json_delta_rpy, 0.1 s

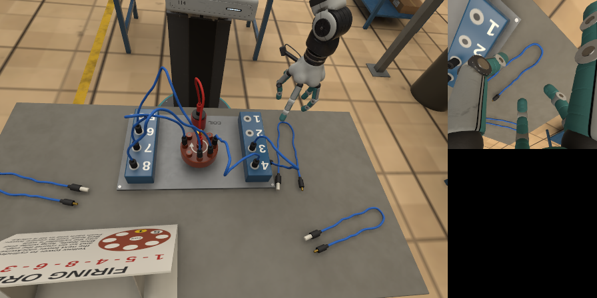R 478 346 983, 0 0 -100, 17 99 0, 75, tips 0 -46 153, 105 -34 136, 26 36 152, -27 36 152, -105 -34 136. Base. Camera 1055 63 1537, -54 9 -84, -2 99 12

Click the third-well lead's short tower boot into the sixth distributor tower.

{"arm": {"grip": 1.00, "thumb": {"thumb_x": 0.0, "thumb_y": -6.2, "thumb_z": -1.5}, "index": {"index_x": -1.4, "index_y": 0.8, "index_z": 1.5}, "middle": {"middle_x": 2.1, "middle_y": 3.2, "middle_z": -0.7}, "ring": {"ring_x": -2.3, "ring_y": 3.5, "ring_z": -0.6}, "little": {"little_x": 1.7, "little_y": 0.6, "little_z": 1.2}}}
